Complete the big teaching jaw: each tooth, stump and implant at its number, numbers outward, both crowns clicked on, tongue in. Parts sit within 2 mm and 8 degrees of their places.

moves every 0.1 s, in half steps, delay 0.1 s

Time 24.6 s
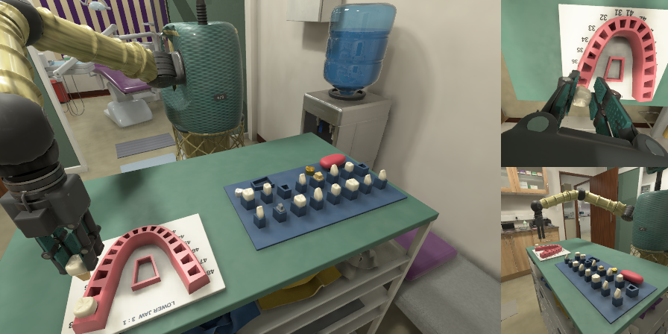C532 R428586318500600500599500517028e363501415

R501518498
R501530498
R500538500
R499542502
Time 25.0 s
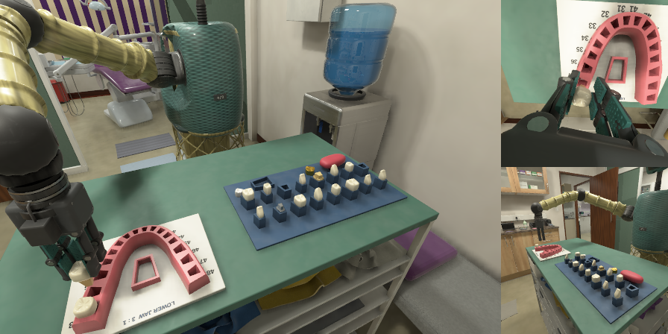C532 R428592318500600500599500517028e364503414

R500538503
R502532501e496518495
R502528501
R502522501
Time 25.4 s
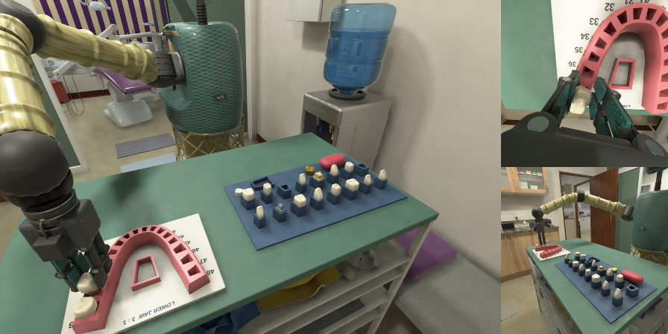C532 R428600318500600500599500517028e364507413

R502516501
R500512503
R500508503
R500504503
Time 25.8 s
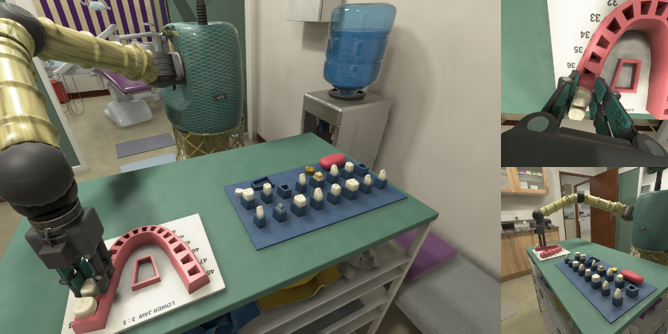C532 R428603318500600499599500517028e364508412

R500504503501500498500
hold
hold
R500502503502500501510
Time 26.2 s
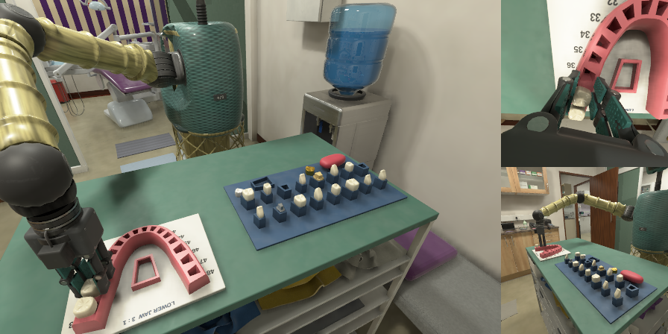C532 R428603318501600499599500517028e364508412

R500500503502500501508
R500498503
R502490501
R502476501
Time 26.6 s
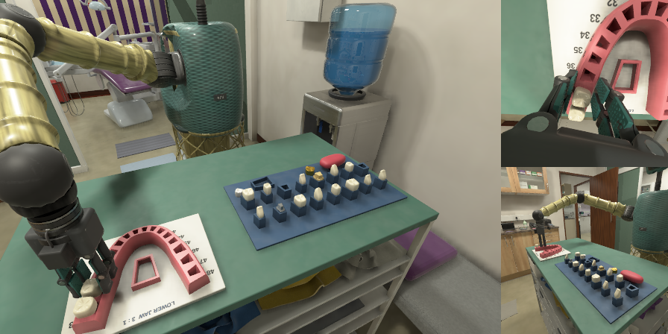C532 R428602318500600500599500517036e364508412

R503460502500502500500
R515448510500506500500
R533444523500512500500e505470511
R557456540500520500500e513468509
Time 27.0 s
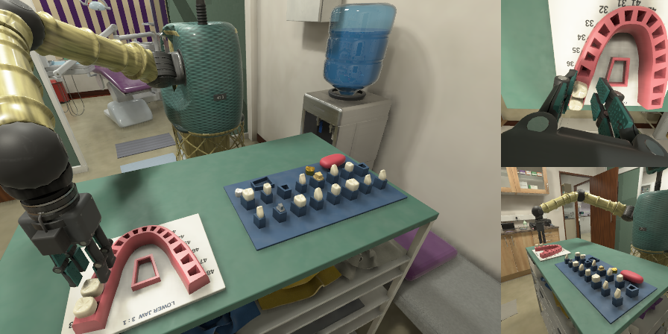C532 R432593320500600500599500512036e365502414

R578472552500524500500e526464508
R589488561500526500500e535466505
R591494562500526500500e541468504
R590498563500526500500e544470504
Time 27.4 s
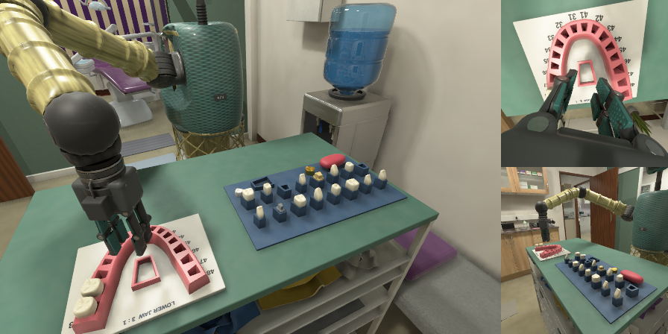C532 R449589332500600500600500493036e372495416

R590498563500526500500e547470503
R590498563501526498500e551470504
R590498563501526498500e555470505
R591498562501526498500e557472506
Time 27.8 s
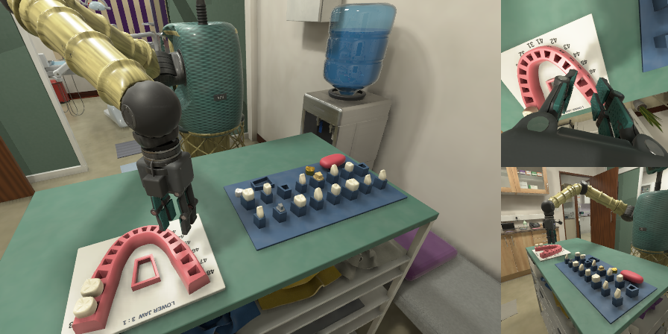C532 R468589345500600500596500473036e383488417

R591498562500526500500e561474507
R590500563500526500500e563474508
R590498563501526498500e566474510
R590498563501524498500e568476511
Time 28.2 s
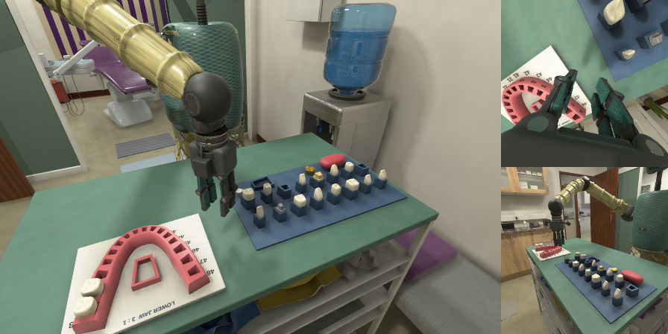C532 R488589359500600500589500455036e397482419

R590500563500524500500e571478513
R588500562500526500500e573478517
R590500563501526498500e575480519
R590498563501526498500e574484520
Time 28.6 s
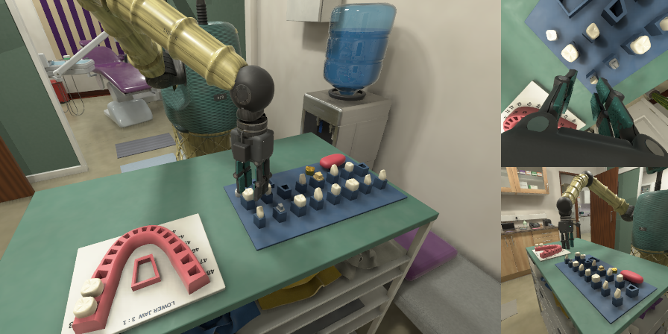C532 R505589370499600500581500441036e409478421

R589498561500526500500e577484522
R589500561500526500500e578486525
R590500563500526497500e578488528
R590500563500526497500e579490531
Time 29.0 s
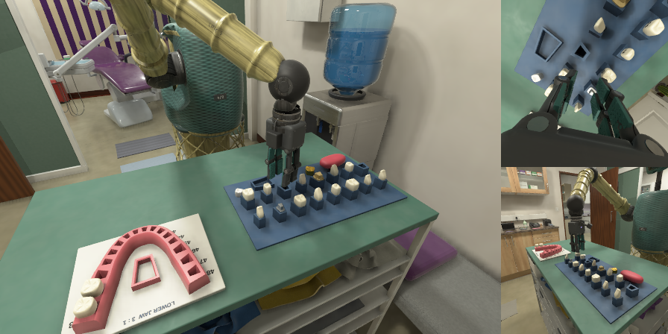C532 R526589385500600500565500424036e430474428

R588498562500526500500e580492532
R588498562500526500500e579494534
R588504562501526498500e578498535
R583512559501524498500e578506535
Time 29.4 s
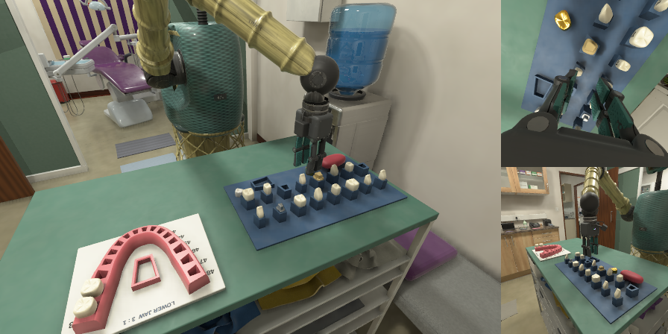C532 R546589398500600500549500413036e448473435

R575524553500522500500e573512529
R549534535498516499500
R521536515500510497500
R502524504
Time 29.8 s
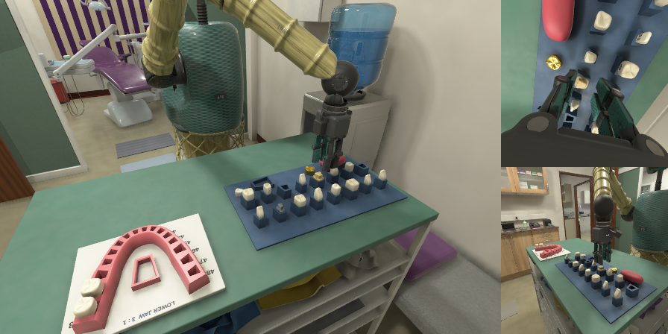C532 R557596406500600500538500407036e460476439

hold
hold
hold
hold
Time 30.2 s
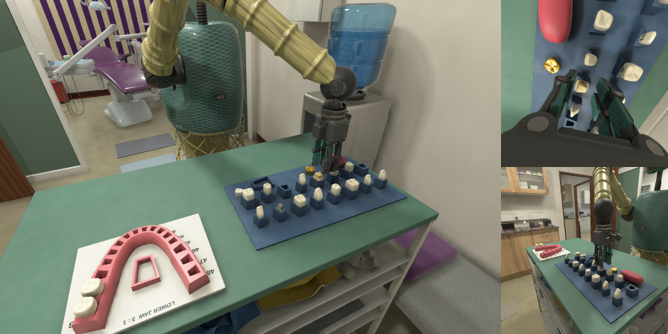C532 R557597406500600500538500407036e460476439

hold
R498500499
R498500499
hold
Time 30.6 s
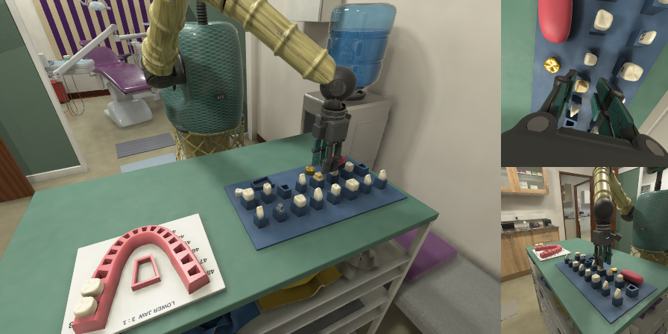C532 R557597406501600500538500407036e460476439

hold
R500500500
hold
R500506503
R502514504
R502522504
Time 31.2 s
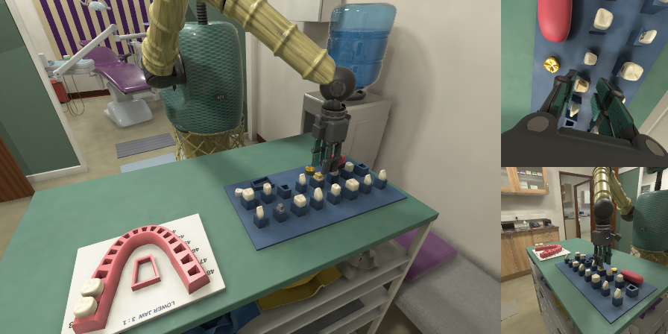C532 R556597406501600500538500407036e460476439

R502526504
R500524503
R500518500e505514493
R500510500e502510494
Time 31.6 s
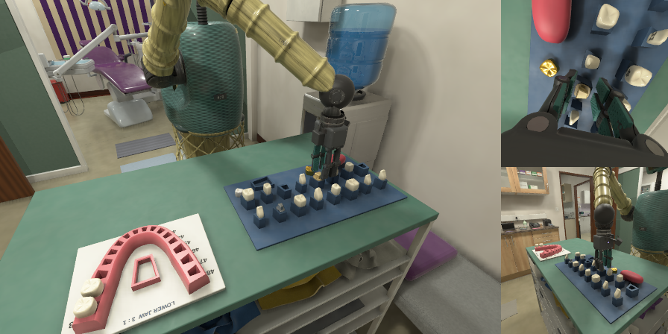C532 R557603406500600500538500407036e462479438

Re501504498
hold
R500500503500500500474
hold
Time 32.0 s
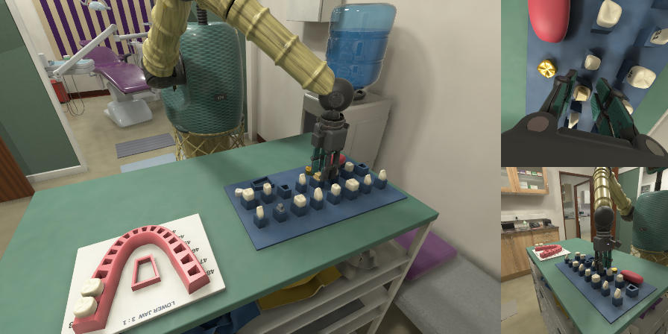C532 R557603406500600500538500407036e462479438

R500500500
hold
R500496500
R500482500
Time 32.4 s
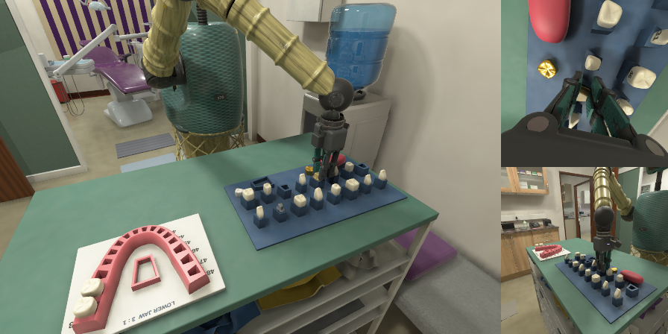C532 R557604406500600500538500407017e462479438

R500466500
R500452500e487480505
R498442499e481478506
R489436492500494503500e470474504
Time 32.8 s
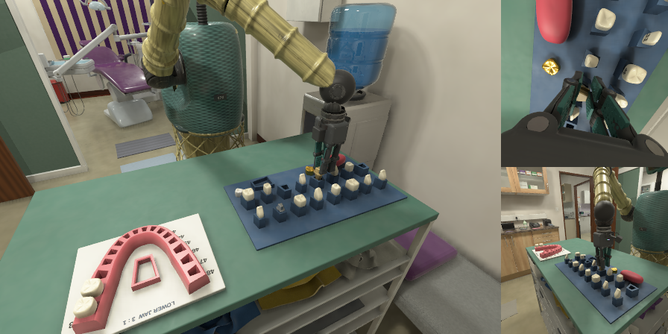C532 R557596406501600500538500407017e459475440

R473438483500488503500
R449448469500480500500
R426460455500476500500e420482475
R413472446500476500500e413492468
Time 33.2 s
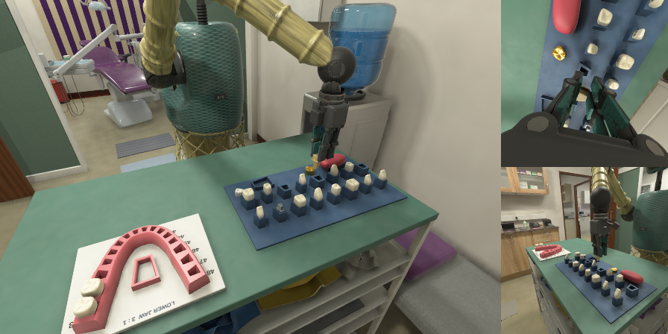C532 R551585403500600500546500411017e452470439

R411484442502476501500e415498467
R413494443502476501500e420502468
R412498445499474502500e420506471
R410500444499474502500e419508472
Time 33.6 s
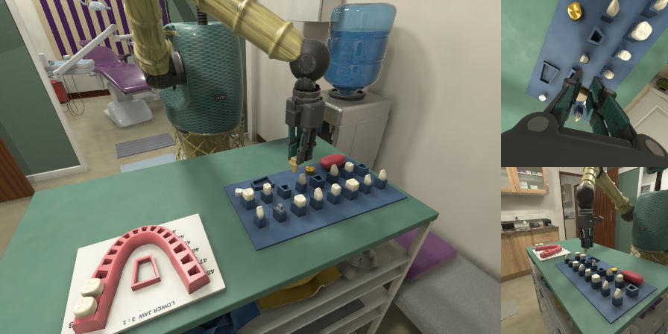C532 R530581390500600500563500422017e428470430

R409498446500476500500e420510475
R410500447502476501500e421512476
R412500445500476503500e422516479
R413500443499476502500e423518480
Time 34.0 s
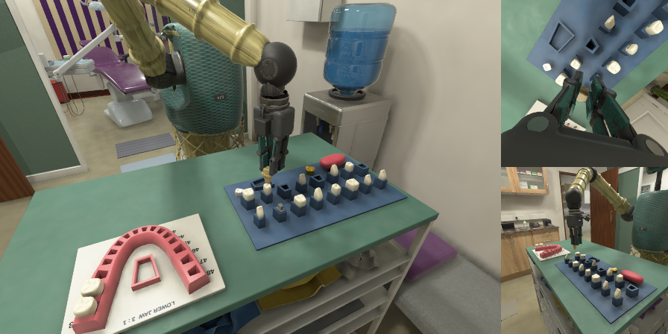C532 R510581378500600501577500436017e411473425

R410500444500476500500e423518485
R409498446500474500500e426520487
R412498445499474502500e428522488
R412500445499476502500e429524489
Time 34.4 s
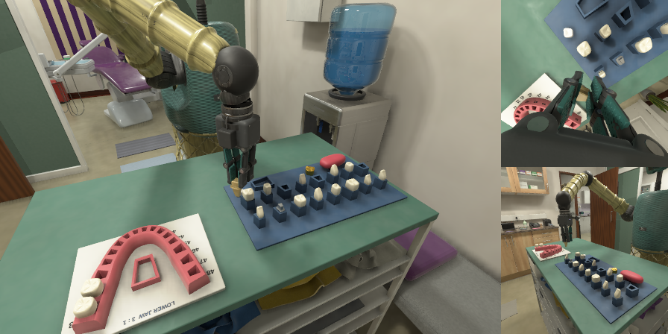C532 R491580366501600500587500451017e394477422

R412500445499476502500e433524492
R410500444499476502500e436526494
R412498445499476502500e437526495
R412500445500476500500e439526496
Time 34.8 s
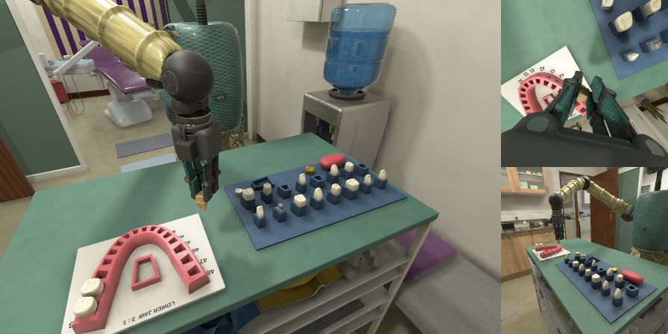C532 R471581354500600500595500468017e379483421

R412498445502474501500e443526497
R410500447500474503500e445530498
R412500445499476502500e450528499
R412500445499476502500e453528501
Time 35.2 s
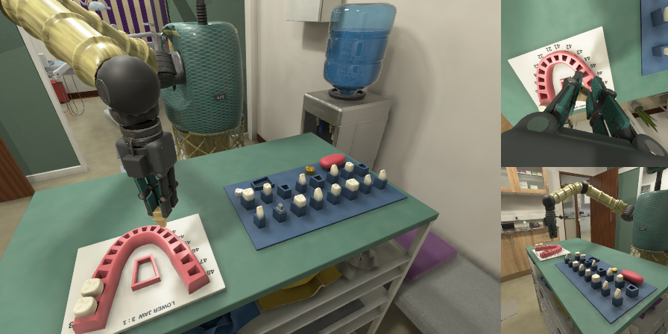C532 R452581342500600501599500487017e367489420

R413498446500476500500e457528499
R416506448500476500500e462530498
R423514453499478502500e468530497
R446522469499484502500
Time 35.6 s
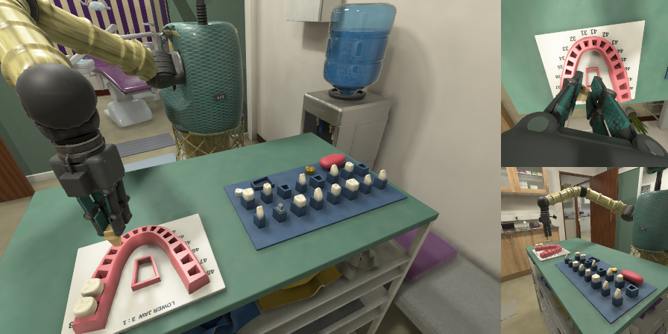C532 R433582330501600501600499505017e358496420

R473526483499490502500
R492518494499494502500
hold
hold
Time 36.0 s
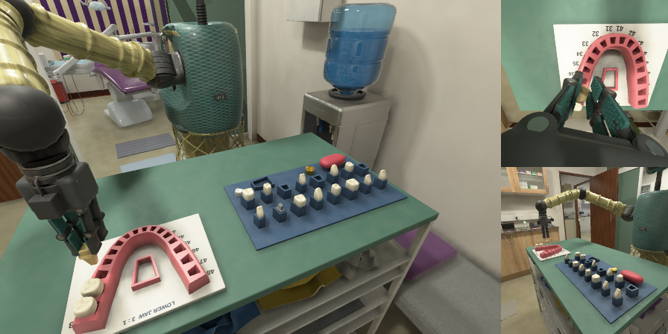C532 R427586327500600501599500512017e357499419

hold
hold
hold
hold
R503496502
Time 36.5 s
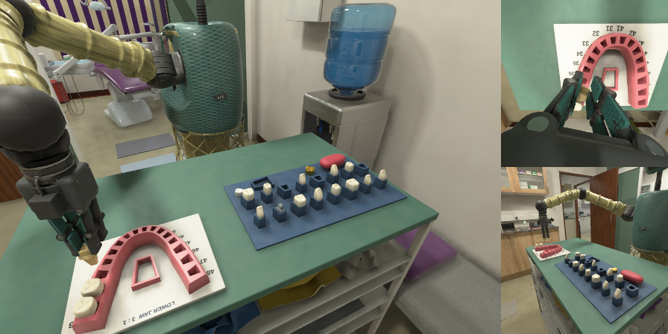C532 R427586327500600500599500512017e357498419

hold
R503498502
hold
hold
R500508500
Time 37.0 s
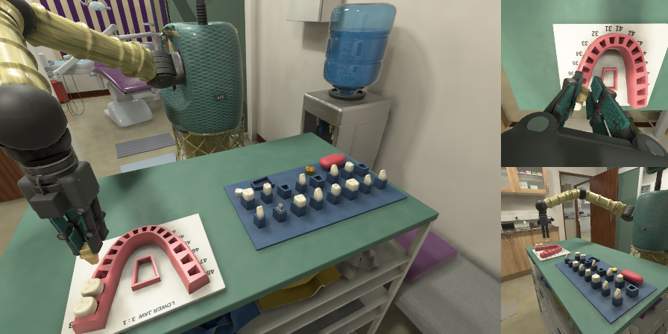C532 R427586327500600500599500512017e357498419

R498518499
R498530499
R499536502
R500540503e497518493
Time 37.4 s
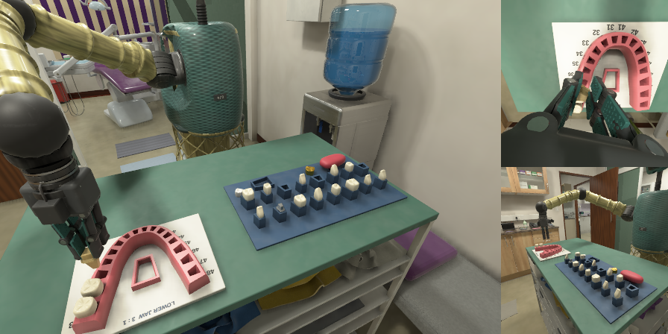C532 R427591327500600501599500512017e358500418

R500538503e497518493
R502534501e499516494
R502528501
R502522501
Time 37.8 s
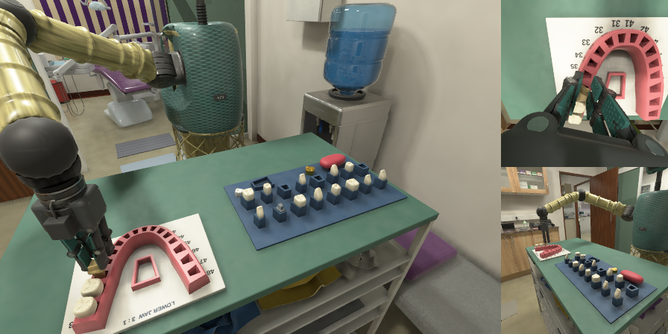C532 R427599327500600500599500512017e358504416

R502516501
R502512501
R500508503
R500504503
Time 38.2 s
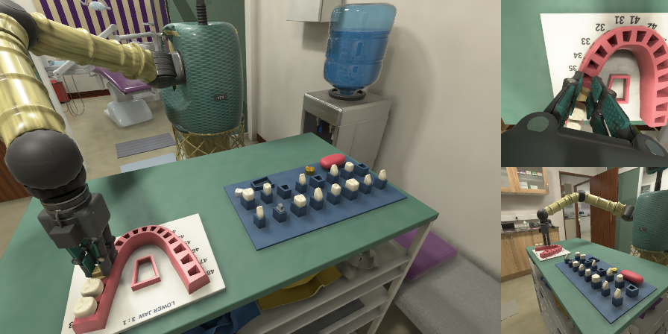C532 R427602327500600500599500512017e358504416

R500504503500500500500
hold
hold
R499502502502500501510
R499500502502500501508
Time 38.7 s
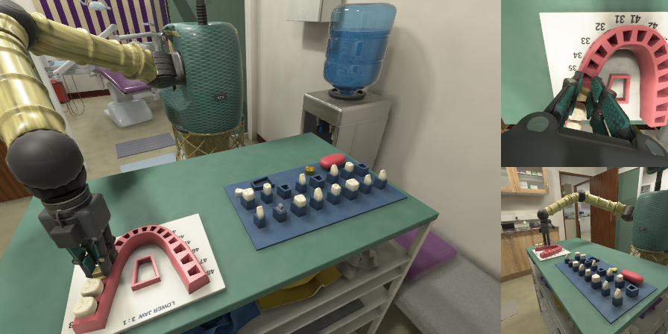C532 R427602327500600500599500512017e358504416

R500498503
R502492501
R502476501
R503460502500500500511
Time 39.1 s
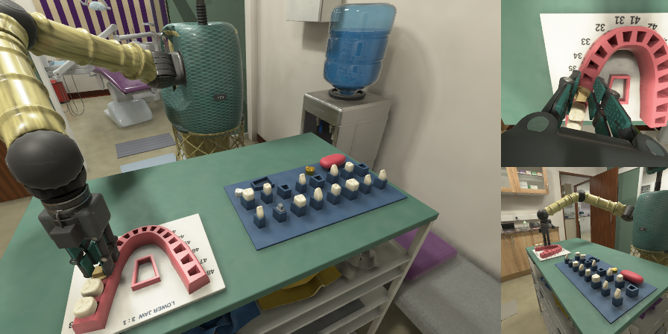C532 R427602327500600500599500512026e358504416

R518446510500506500500e500478510
R535444523500512500500e508472510
R562456537500516500500e523466506
R584472547500520500500e538466502
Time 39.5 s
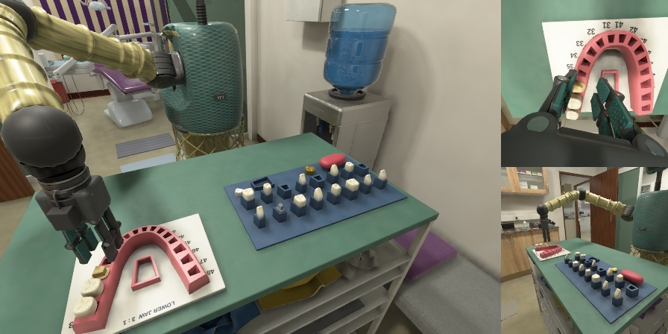C532 R432591330500600500600500506036e360498418

R596488555500522500500e547468499
R597496556500522500500e552470500
R595498557500522500500e554470499
R596500555500522500500e557474499
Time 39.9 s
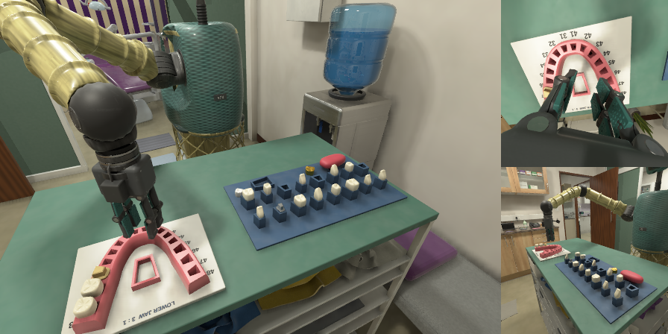C532 R450588340500600500600500492036e368492418

R597500556501522498500e560476498
R597500556501520498500e563476500
R595498557500520500500e565476502
R595498557500522500500e568476504
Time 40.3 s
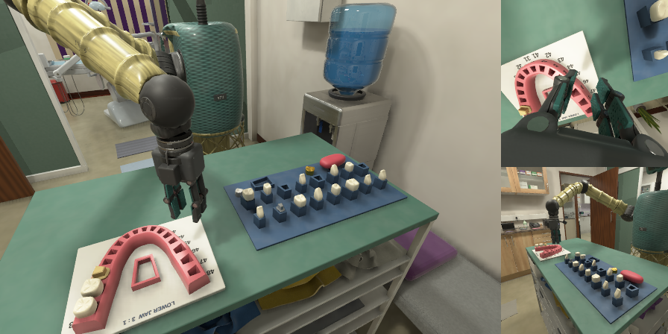C532 R473588353499600500597501474036e385485418

R596500555501522498500e573478505
R596500555501522498500e573480507
R595500557500522500500e575482509
R595498557498522499500e576482510
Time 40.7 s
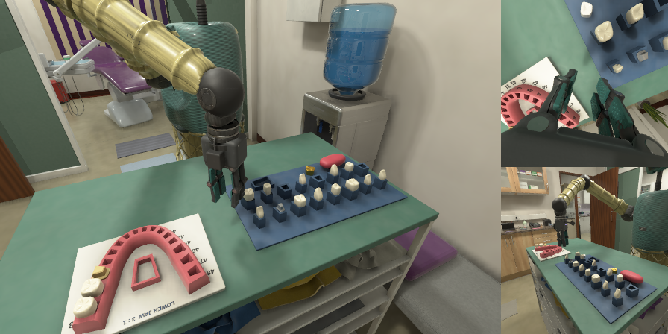C532 R493588365499600500591501458036e402481420

R596498555500522497500e578484514
R596500555501522498500e582486516
R596500555500520500500e583490517
R595500557500520500500e581490520
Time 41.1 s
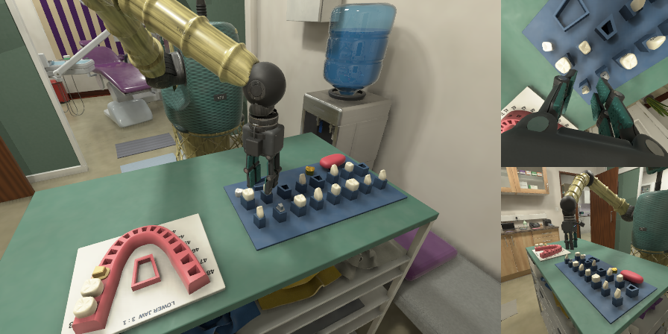C532 R514588376500600500582501443036e419477423

R595500557501522498500e582492523
R595498557500522497500e580494525
R595498557498522499500e581496528
R595500557500522500500e583500529
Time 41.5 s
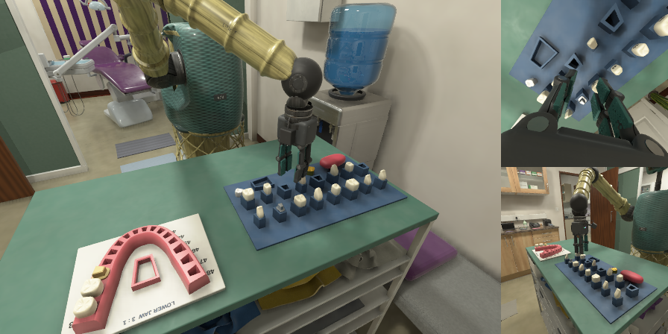C532 R534588388500600500572500431036e438476428

R596498555501522498500e583504532
R596500555500522497500e582506533
R595500557498522499500e581508535
R595500557500522500500e580510539
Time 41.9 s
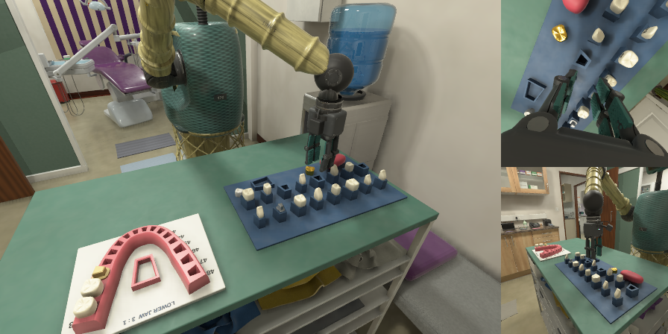C532 R555588400500600500560500420036e456477435

R595502557500520500500e580516539
R593504556501520498500e577520540
R588512552500522497500e576524539
R578524545498520499500e569530534
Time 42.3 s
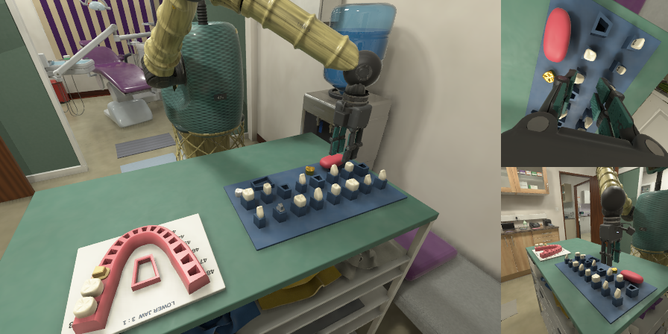C532 R575589412499600501546501411036e473482444

R551536531498514499500
R522538513
R503522502501502498500
hold
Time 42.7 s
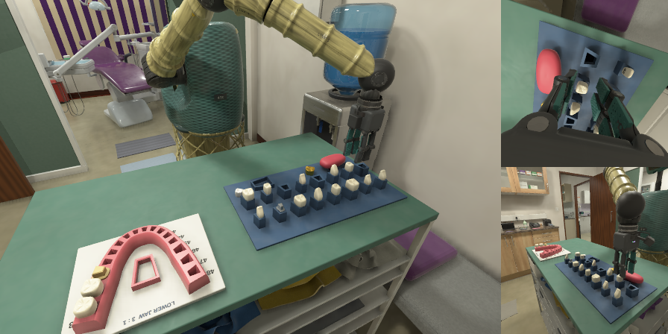C532 R584596417499600500538500408036e481487447

R500500500
hold
hold
hold
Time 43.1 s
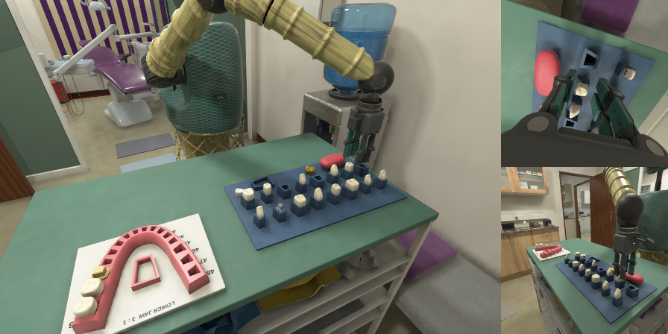C532 R584596417500600500538501408036e481487447

R497500500
R497500500
hold
R498500499
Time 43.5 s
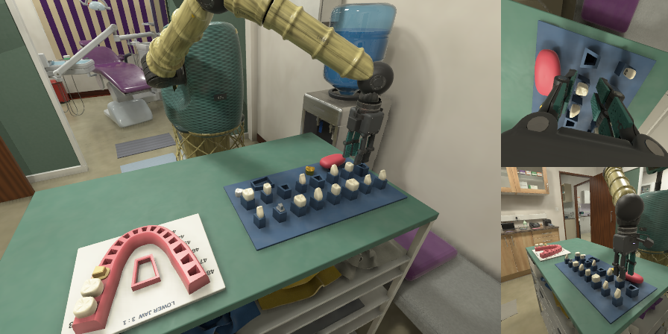C532 R584596417500600500538500408036e481486446

hold
hold
R500510503
R500522503
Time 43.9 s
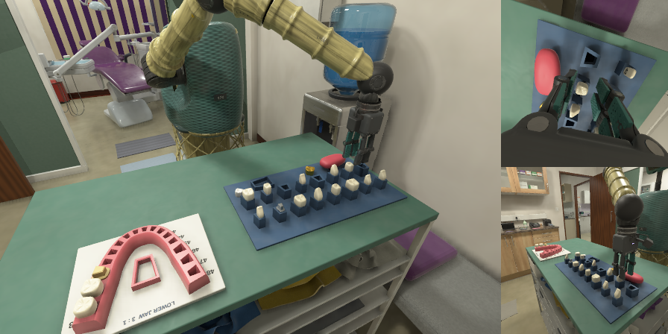C532 R584597417500600500538500408036e481487446

R502530501
R502532501
R500524503
R499514502
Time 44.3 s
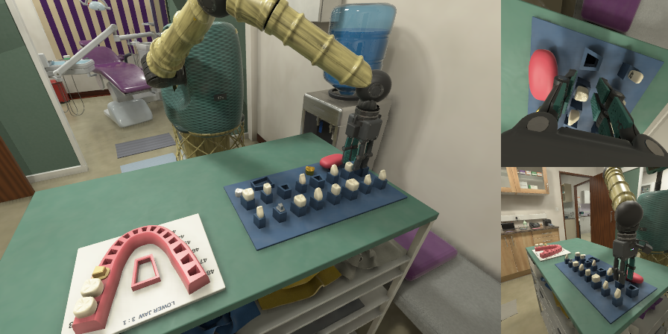C532 R584603417500600501538501408036e483490446

R500506500
hold
hold
R498500499498500499478
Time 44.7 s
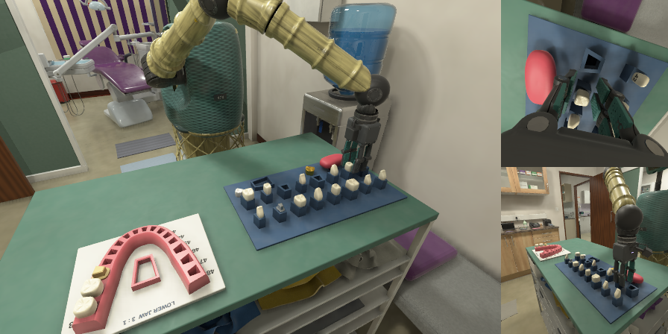C532 R584604417500600500538501408037e483490446

hold
hold
hold
R502496501
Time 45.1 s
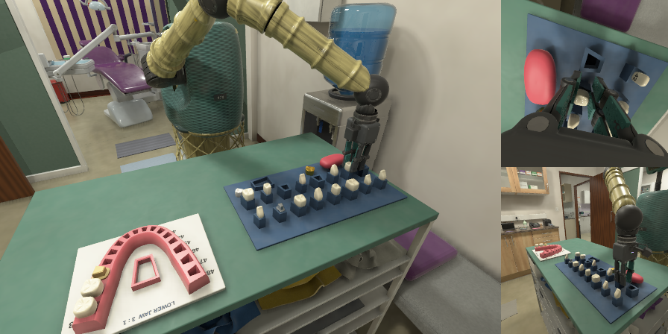C532 R584604417500600500538500408022e483490446

R500482500e493496495
R500466500
R500450500
R497440500
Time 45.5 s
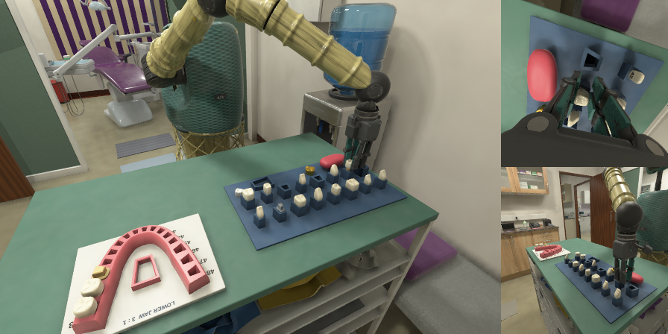C532 R584600417500600500538500408022e481487447

R486436495502496501500
R470438484502490501500e461470490
R444446468502484501500e440468475
R422458458500480500500e424466469
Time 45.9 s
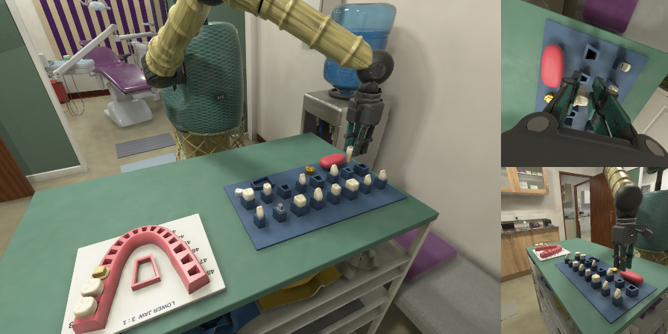C532 R580586415500600500543500410022e472479445

R409474453500480500500e418468464
R405486450502480501500e418478464
R406494449500480503500e419484465
R406498449500480503500e419490465
